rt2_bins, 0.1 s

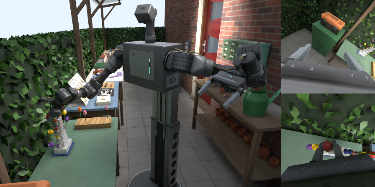R 611 -370 336, 36 -52 -77, -31 -85 43, 30. L 251 525 618, 81 -23 -54, -21 -97 10, 110. Base. Camera 900 811 890, -64 -68 -35, -72 69 -2

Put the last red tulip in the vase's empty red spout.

0 127 126 124 128 128 128 254 128 128 128 128 128 128 0 128 128 128
